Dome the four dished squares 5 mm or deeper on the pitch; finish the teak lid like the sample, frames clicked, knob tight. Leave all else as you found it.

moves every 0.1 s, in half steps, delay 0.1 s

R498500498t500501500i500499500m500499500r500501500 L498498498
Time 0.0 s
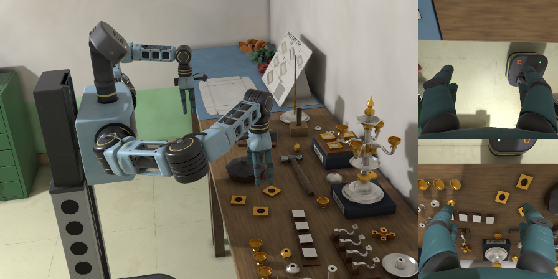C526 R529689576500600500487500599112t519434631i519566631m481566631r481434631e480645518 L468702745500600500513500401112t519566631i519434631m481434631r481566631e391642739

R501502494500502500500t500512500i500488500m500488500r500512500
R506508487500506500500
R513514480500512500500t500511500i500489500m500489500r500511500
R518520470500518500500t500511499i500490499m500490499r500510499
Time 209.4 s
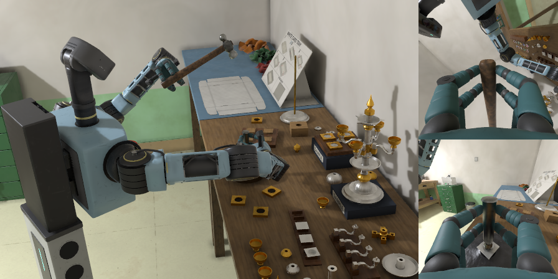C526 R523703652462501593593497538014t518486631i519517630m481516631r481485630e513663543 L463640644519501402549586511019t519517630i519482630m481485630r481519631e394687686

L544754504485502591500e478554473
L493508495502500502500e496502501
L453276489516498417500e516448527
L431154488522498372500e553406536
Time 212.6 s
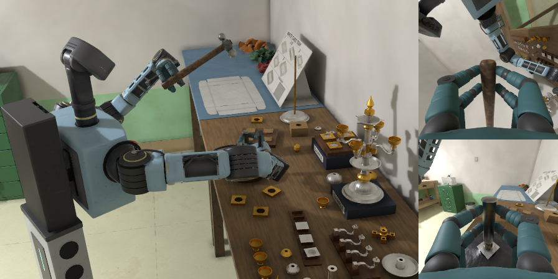C526 R523703652462501593593497538014t518486631i519517630m481516631r481486630e513663542 L463640644518501402549587510019t518517630i519482630m481484631r481518630e394688686

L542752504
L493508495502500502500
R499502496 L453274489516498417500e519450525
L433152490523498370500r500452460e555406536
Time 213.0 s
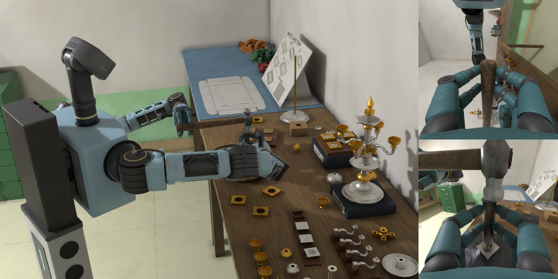C526 R523703652462501593593498538014t518486631i519517630m481516630r481485630e513663542 L470680646518500402501600500019t518517630i519482630m481484630r481518630e389698681

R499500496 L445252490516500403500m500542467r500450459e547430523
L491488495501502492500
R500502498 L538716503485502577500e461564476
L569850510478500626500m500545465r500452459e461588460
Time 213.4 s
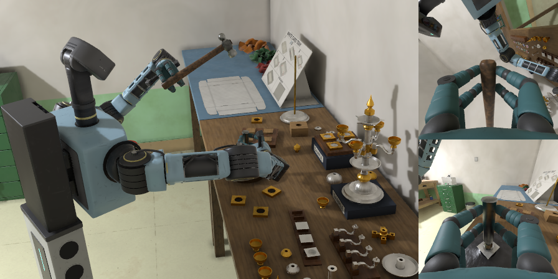C526 R523703652462501593593497538014t518486631i519517630m481516631r481485630e513663542 L462639644518501402550586510019t518517630i519482630m481484630r481518630e394688686

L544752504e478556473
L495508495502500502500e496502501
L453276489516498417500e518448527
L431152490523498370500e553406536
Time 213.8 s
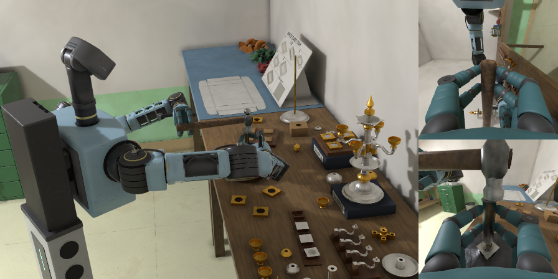C526 R523703652462501593593498538014t518486631i519517630m481516630r481485630e513663542 L471680646518500402501600500019t518517629i519482630m481484630r481518630e389698681

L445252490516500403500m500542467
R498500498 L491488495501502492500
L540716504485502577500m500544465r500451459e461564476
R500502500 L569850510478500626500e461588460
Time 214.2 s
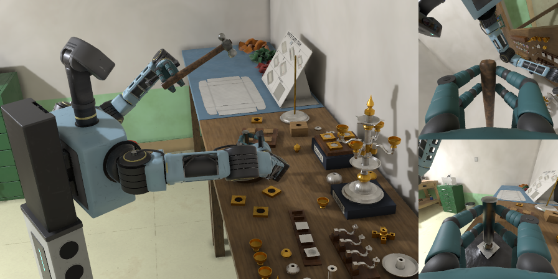C526 R523703652462501593593497538014t518486631i519517630m481516631r481485630e513663543 L462640644518501402548587510019t518517630i519482630m481484631r481518630e394687686

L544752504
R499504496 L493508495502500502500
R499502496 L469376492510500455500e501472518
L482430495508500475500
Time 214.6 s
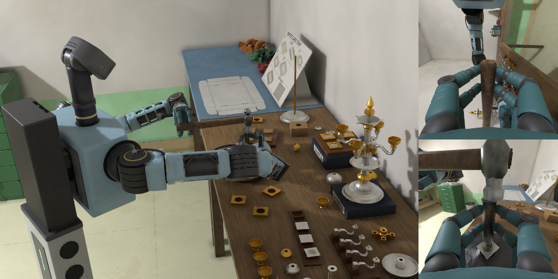C526 R523703652462501593593498538014t518486631i519517630m481516630r481485630e513663542 L471680646517500402501600500019t518517629i519482631m481483630r481518630e389698681

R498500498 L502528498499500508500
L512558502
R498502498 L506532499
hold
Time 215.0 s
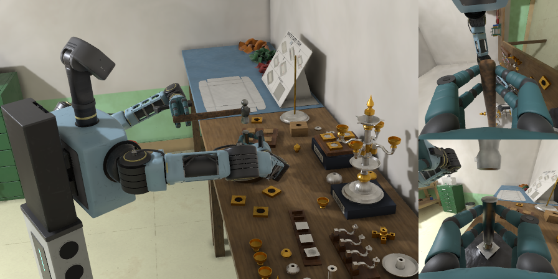C526 R523703652462501593593497538014t518486631i519517630m481516630r481485630e513663542 L469674645518501402506600502019t518517629i519481631m481485630r481519630e388697682

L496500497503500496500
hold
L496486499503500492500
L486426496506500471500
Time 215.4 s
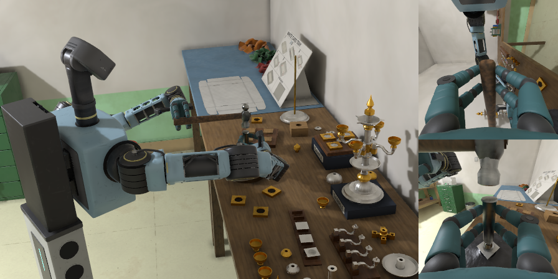C526 R523703652462501593593497538014t518486631i519517630m481516630r481485630e513663542 L469676645518501402505600502019t518517629i519481631m481484630r481519630e388697682

L473350494512500445500e518462519
L457262492517500409500e543434524
L451240489517500397500e559418523
L479402493506500458500e523474505
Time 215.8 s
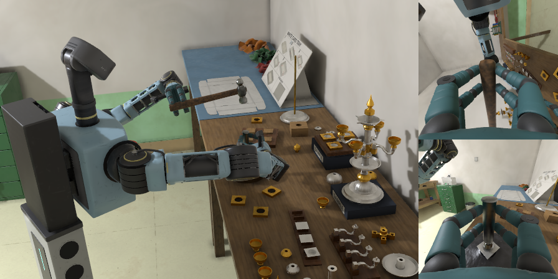C526 R523703652462501593593497538014t518486631i519517630m481516630r481485630e513663542 L466655645518502402528596508019t518517629i519481631m481485630r481519630e391692685

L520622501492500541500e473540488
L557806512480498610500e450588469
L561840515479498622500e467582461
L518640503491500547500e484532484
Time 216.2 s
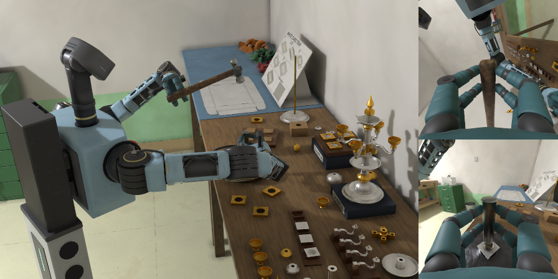C526 R523703652462501593593497538014t518486631i519517630m481516630r481485630e513664542 L467659645518502402525597507019t518517629i519481631m481484630r481518630e390693684

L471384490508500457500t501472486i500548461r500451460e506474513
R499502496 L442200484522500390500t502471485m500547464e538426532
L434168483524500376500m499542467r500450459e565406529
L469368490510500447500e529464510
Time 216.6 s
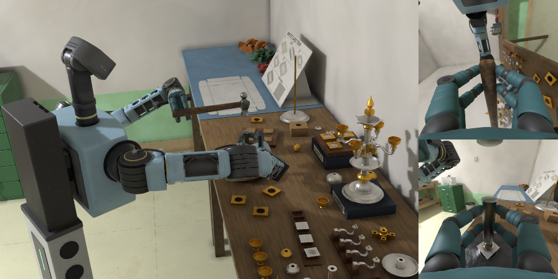C526 R523703652462501593593497538014t518486631i519517630m481516630r481485630e513663542 L469668646518502402514599504019t519517630i519482631m481486630r481520631e390693684

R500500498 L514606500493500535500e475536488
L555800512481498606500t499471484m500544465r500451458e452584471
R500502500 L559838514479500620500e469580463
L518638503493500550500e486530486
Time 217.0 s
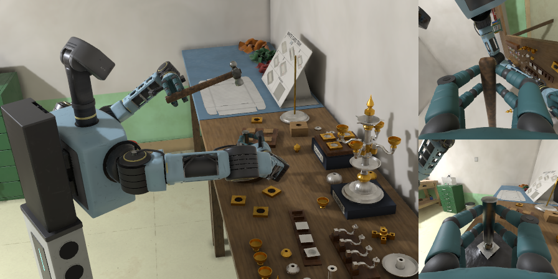C526 R523703652462501593593497538014t518486631i519517630m481516630r481485630e513664543 L467660645519502402525597507019t520517630i519482631m481485630r481519631e390693684

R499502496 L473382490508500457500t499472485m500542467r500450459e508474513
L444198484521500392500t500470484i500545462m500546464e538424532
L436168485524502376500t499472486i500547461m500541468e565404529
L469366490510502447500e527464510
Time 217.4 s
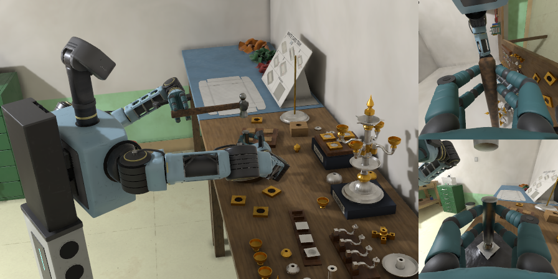C526 R523703652462501593593497538014t518486631i519517630m481516630r481485630e513663542 L467660645519502402523597507019t519517630i519482630m481486630r481521631e390693684

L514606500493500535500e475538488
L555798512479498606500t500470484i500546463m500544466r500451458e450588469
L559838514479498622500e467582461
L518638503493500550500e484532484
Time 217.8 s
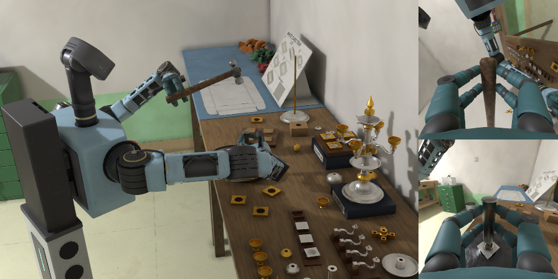C526 R523703652462501593593497538014t518486631i519517630m481516630r481485630e513664543 L465652644519503402534594510019t519518630i519483630m481485630r481519630e390693684

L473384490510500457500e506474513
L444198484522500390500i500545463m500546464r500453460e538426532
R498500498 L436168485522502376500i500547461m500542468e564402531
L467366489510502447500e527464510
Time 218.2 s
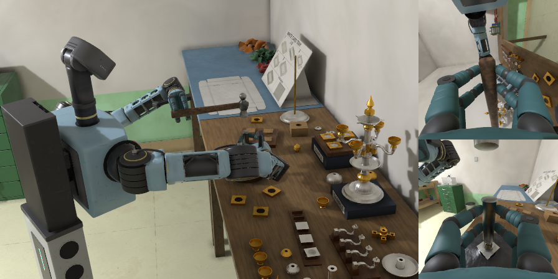C526 R523703652462501593593497538014t518486631i519517630m481516630r481485630e513663542 L469668646518503402513599505019t519517630i519482630m481486630r481521631e390693684

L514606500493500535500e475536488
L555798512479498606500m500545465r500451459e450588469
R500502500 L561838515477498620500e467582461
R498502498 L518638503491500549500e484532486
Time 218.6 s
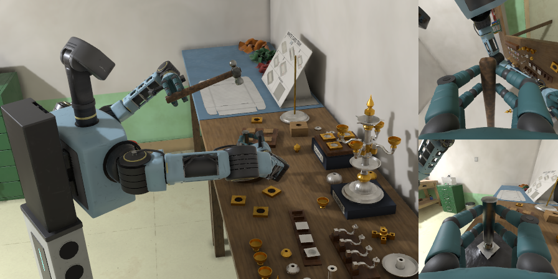C526 R523703652462501593593497538014t518486631i519517630m481516630r481485630e513663543 L467659645519503402524597508019t519517630i519482630m481484631r481519631e390693684

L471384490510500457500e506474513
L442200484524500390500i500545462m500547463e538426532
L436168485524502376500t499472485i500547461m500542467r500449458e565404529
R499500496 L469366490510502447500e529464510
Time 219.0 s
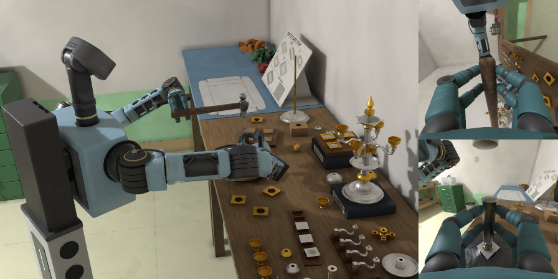C526 R523703652462501593593497538014t518486631i519517630m481516630r481485630e513663542 L467660645519503402522597507019t519517630i519482630m481486630r481520631e390693684

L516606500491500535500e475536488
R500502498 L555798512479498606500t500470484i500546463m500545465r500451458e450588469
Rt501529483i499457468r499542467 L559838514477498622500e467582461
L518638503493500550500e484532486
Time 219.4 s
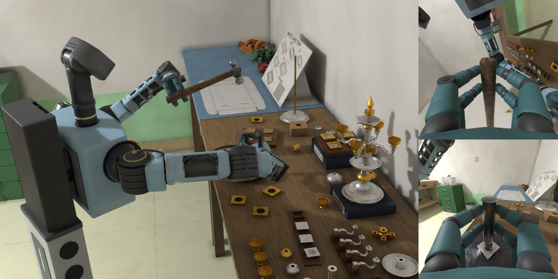C526 R523703652462501593593497538014t518486631i519517630m481516630r481485630e513663542 L467660645519503402524597508019t518517630i519482630m481484631r481519631e390693684

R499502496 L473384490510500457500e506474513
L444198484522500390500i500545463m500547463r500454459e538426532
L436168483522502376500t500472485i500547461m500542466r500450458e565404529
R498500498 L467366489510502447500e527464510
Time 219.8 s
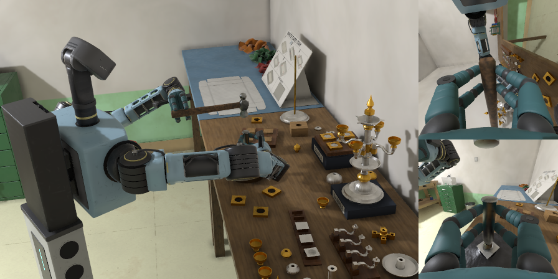C526 R523703652462501593593497538014t519487631i519517630m481516630r481485630e513663542 L467660645519503402522597507019t519517630i519482630m481486630r481520631e390693684

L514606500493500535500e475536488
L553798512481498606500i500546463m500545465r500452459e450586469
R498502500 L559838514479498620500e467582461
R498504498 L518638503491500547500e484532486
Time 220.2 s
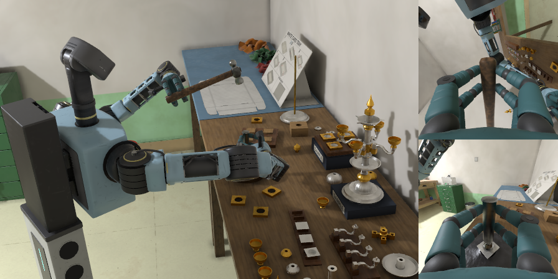C526 R523703652462501593593497538014t519487631i519517630m481516630r481485630e513664543 L467660645519503402524597508019t519517630i519482630m481484630r481518630e390693684

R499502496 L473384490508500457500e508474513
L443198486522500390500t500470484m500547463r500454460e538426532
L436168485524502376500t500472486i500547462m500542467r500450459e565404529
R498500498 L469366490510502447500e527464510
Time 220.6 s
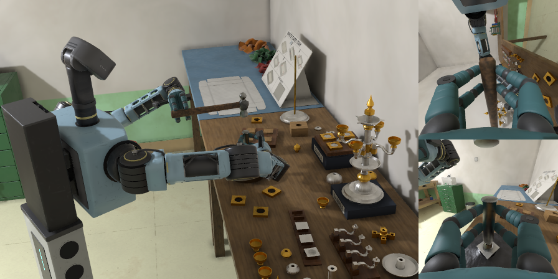C526 R523703652462501593593497538014t519487631i519517630m481516630r481485630e513663542 L467660645519503402522597507019t519517630i519482630m481486630r481520630e390693684

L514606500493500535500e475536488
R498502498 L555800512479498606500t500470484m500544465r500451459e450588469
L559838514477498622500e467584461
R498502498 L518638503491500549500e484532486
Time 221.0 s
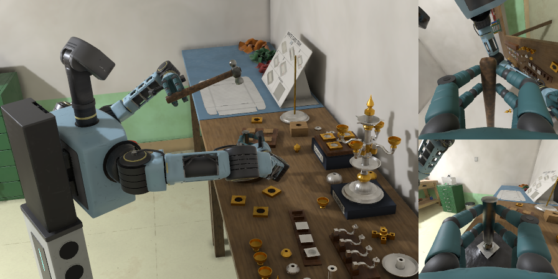C526 R523703652462501593593497538014t519487631i519517630m481516630r481485630e513664543 L467660645519503402524597508019t519518630i519483630m481484630r481519630e390693684

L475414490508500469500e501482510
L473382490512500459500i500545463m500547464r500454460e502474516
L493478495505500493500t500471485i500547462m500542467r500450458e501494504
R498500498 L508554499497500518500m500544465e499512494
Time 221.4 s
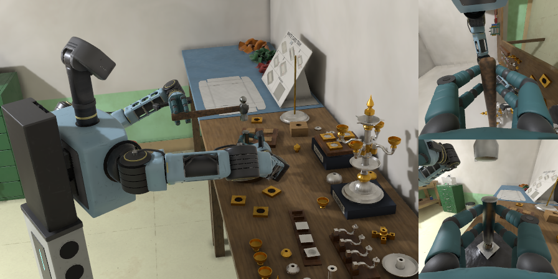C526 R523703652462501593593497538014t519486631i519517630m481516630r481485630e513663542 L468668645519504402513599506019t519518630i519483630m481484630r481519630e388695683

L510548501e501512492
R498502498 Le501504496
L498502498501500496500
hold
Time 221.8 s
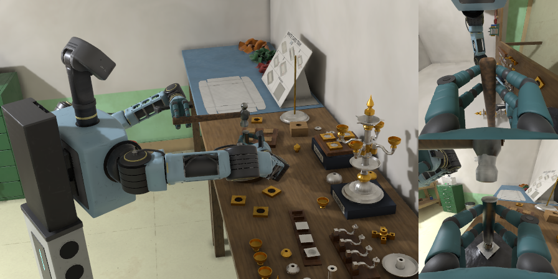C526 R523703652462501593593497538014t519486631i519517630m481516630r481485630e513663542 L469675645518504402503600504019t519517630i519482630m481485630r481519630e388696683

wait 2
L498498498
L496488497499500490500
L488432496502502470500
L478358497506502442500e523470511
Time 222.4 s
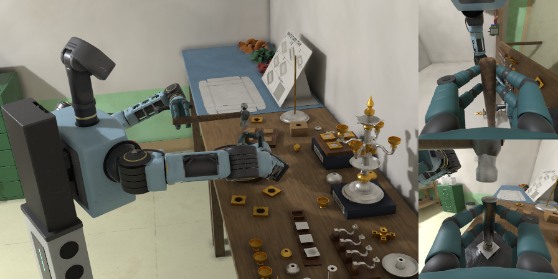C526 R523703652462501593593497538014t519487631i519517630m481516630r481485630e513663542 L469675645518504402504600504019t519517630i519482630m481485630r481519630e388696683

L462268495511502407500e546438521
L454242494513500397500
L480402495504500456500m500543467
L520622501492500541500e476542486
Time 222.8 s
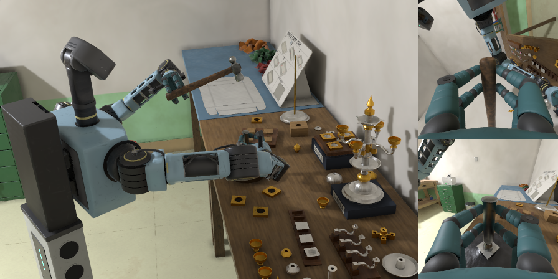C526 R523703652462501593593497538014t519486631i519517630m481516630r481485630e513663542 L465644645518501402544590509019t519518630i519482630m481485630r481519630e394688685

L558806506480500610500t500470484i500546463m500545465e452586469
L561840509479500622500e469578463
L518638499493500550500e486530484
R499502496 L471384492510500457500i500546462m500543466e506474513
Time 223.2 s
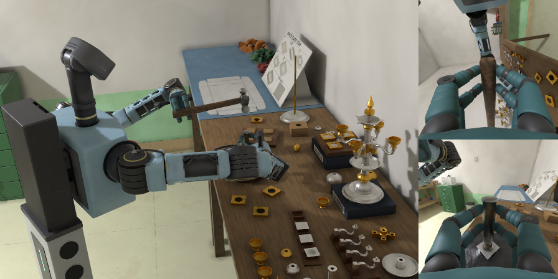C526 R523703652462501593593497538014t519487631i519517630m481516630r481485630e513663542 L471675646518500402506600501019t519517630i519482630m481485630r481520630e390697682

L441200490522498390500i500545463m500546464r500453460e534426533
L433168490522500374500t499472485i500547462m500542467r500450459e560406531
R498500498 L467366493510500447500e525466512
L514606498493500535500e477536489
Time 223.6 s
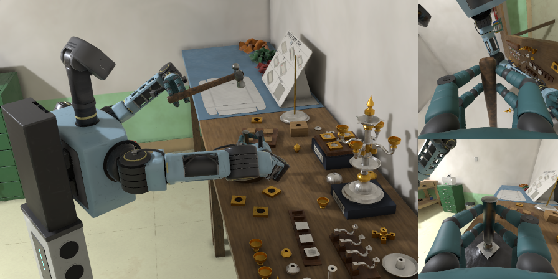C526 R523703652462501593593497538014t519486631i519517630m481516630r481485630e513663542 L465646645519502402541591509019t519517630i519482630m481486630r481520630e394689685

R498502498 L556800506481500608500t500470484i500546463m500545465r500452459e454586467
L561838509479500622500e473580460
R498502498 L518638499491500549500e488530484
Rt499528484m500457468 L471382492508500457500e506474515
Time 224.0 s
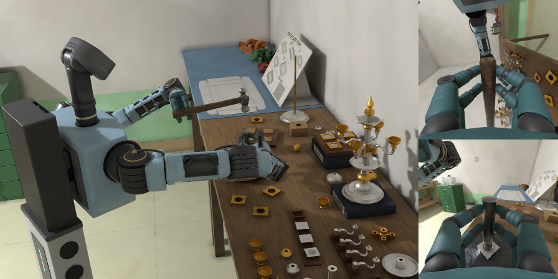C526 R523703652462501593593497538014t519487631i519517630m481516630r481485630e513663542 L471675646518501402505600502019t519517630i519482630m481485630r481519630e390697682

L441198490522498390500m500547463r500454461e534426533
L433168490524500374500t500472485i500547461m500542466r500450459e562404531
L469366494510500445500e527464510
R500500498 L514606498493502535500e477536489
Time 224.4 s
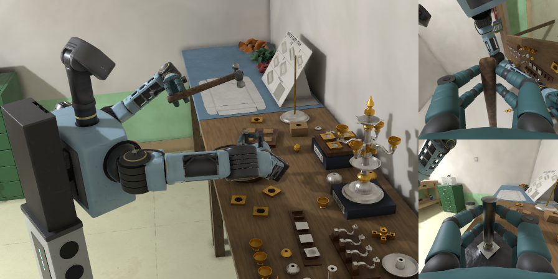C526 R523703652462501593593497538014t518486631i519517630m481516631r481485630e513663542 L465646645519502402541591510019t519517630i519482630m481485630r481520630e394689685

L556800506479500608500i500546462m500545464e454586469
R500502500 L561838509479500622500e471582460
L520638501493500550500e486532484
R499502496 L473382492510500457500m500544466e506474513
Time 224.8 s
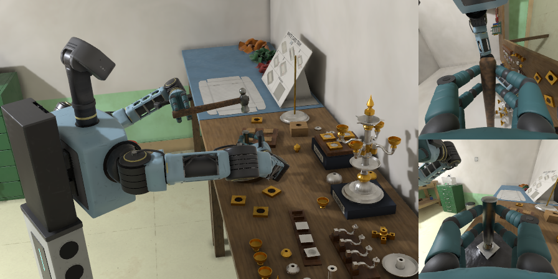C526 R523703652462501593593497538014t518486631i519517630m481516630r481485630e513663542 L471675646518501402505600502019t519517630i519482630m481485630r481519630e390697682

L441198490522498390500t500469484i500545464m500547464r500454461e534424533
L433168488522500374500t500471485i500547462m500541468r500449459e558406531
R498500498 L467366493508500445500e525466510
L514606498493502535500e477536489
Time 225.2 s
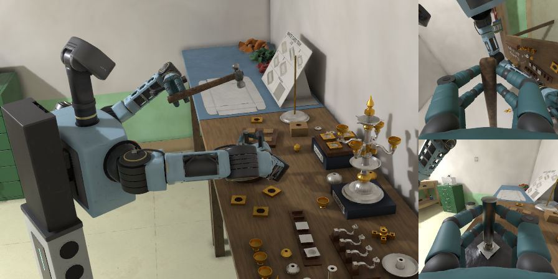C526 R523703652462501593593497538014t518486631i519517630m481516631r481485630e513663542 L465646645519502402541591510019t519518630i519483630m481486630r481520630e394689685

R500502498 L556800506481500608500t500470484i500545463m500545465r500451459e454584469
L561838509479500622500e473580460
L520638501491500549500e486532484
R499502496 L473384492508500457500e506476513
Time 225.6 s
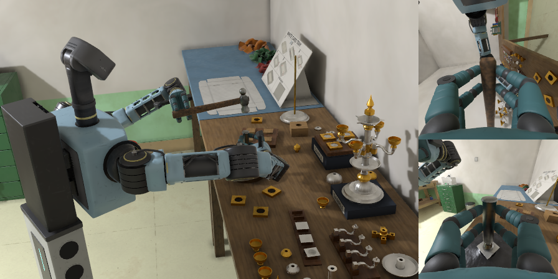C526 R523703652462501593593497538014t518486631i519517630m481516630r481485630e513663542 L471675646518501402505600502019t519517630i519482630m481485630r481519631e390697682

L441200490522498390500e534426533
L433168488522500374500m500542467r500450458e558406531
R498500498 L469366494510500445500e525464512
L516606498493500535500e477536489
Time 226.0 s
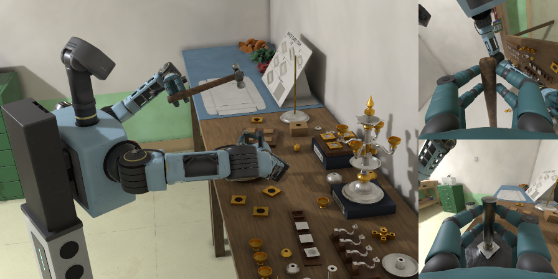C526 R523703652462501593593497538014t518486631i519517630m481516631r481485630e513663542 L465646645519502402541591510019t519517630i519482630m481486630r481520631e394689685

L556800506481500608500i500546463m500545464e454586467
R500502500 L560838506479500622500e473582460
L518638501491502549500e488530484
L473382492508500457500e506474513
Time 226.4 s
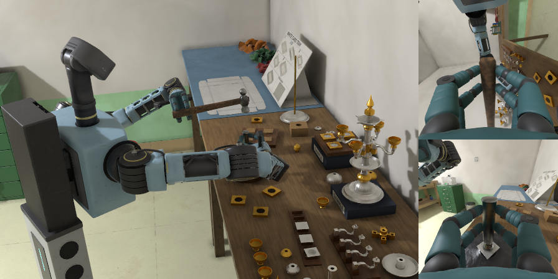C526 R523703652462501593593497538014t518486631i519517630m481516630r481485630e513663542 L471675646518501402505600502019t519517630i519482630m481485630r481519630e390697682

L441198492522498390500i500545464r500454461e534424533
L433168488522500374500i500547462m500542467r500450459e560406531
L467366493510500445500e525466512
L516606498493500535500e477536489
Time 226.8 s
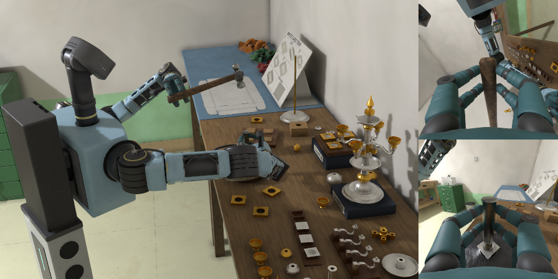C526 R523703652462501593593497538014t518486631i519517630m481516631r481485630e513663542 L465646645519502402541591510019t519517630i519482630m481486630r481520630e394689685

L558798506481500608500i500546463m500545464r500452459e454586467
L561838509479500622500e473580460
L518638499493500548500e486532484
L477416493506500469500m500544466e501482510
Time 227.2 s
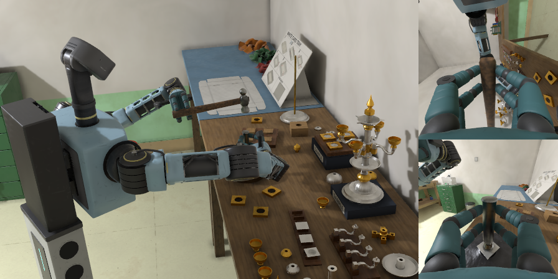C526 R523703652462501593593497538014t518486631i519517630m481516630r481485630e513664542 L471675646518501402505600502019t519517630i519482630m481485630r481519630e390697682

L473384492510500459500m500547464r500454461e500476516
L492482497503500494500i500547462m500543466r500450459e499494504
R498500498 L506556499497500518500e499512494
L508550501e499510494
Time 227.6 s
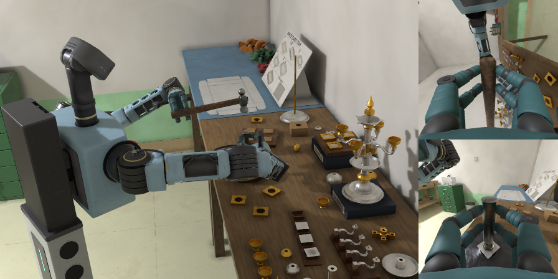C526 R523703652462501593593497538014t518486631i519517630m481516631r481486630e513664543 L469669645518502402512599505019t519517630i519482630m481485630r481519630e389695683

R498502498 Le503504496
L498502498501500496500
hold
hold
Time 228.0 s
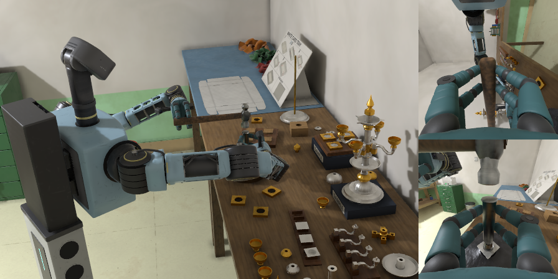C526 R523703652462501593593497538014t518486631i519517630m481516631r481485630e513663542 L470676645518502402504600503019t519517630i519482630m481485630r481519630e389697682

L486428498504500470500
L472350496508500441500e518466517
L454256494514500405500e541436524
R499500496 L449238493515500395500e559418523
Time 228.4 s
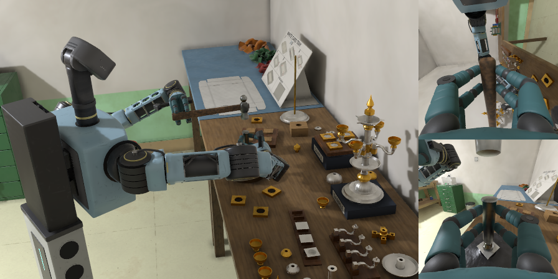C526 R523703652462501593593497538014t518486631i519517630m481516630r481485630e513663542 L469666645518502402516599504019t519517630i519482630m481485630r481519630e390695683

L479402495506500456500e523474505
L520622499492500541500e476540486
R500502498 L558806506480500610500i500546463m500545464e454588467
R500504500 L562840507479502622500e473582460
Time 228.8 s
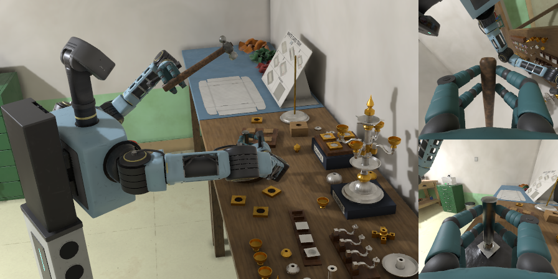C526 R523703652462501593593497538014t518486631i519517630m481516631r481486630e513663542 L465645645519501402543590510019t519517630i519482630m481484631r481518630e393689685

L520638499493502548500e488530484
L473384492508500457500e506474513
R499502496 L441200490522498390500e532426533
R498500498 L433170490522498376500i500547462m500542467e558406531
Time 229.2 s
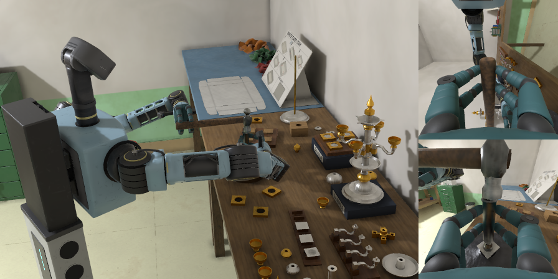C526 R523703652462501593593497538014t518486631i519517630m481516630r481485630e513663542 L471675646518500402507600502019t519517630i519482630m481486630r481521631e389697682

L467366493510500447500e525464512
L514604498493500535500e477536489
R498502498 L556798506481500606500m500545464e456586468
L562838507479500620500e473580460
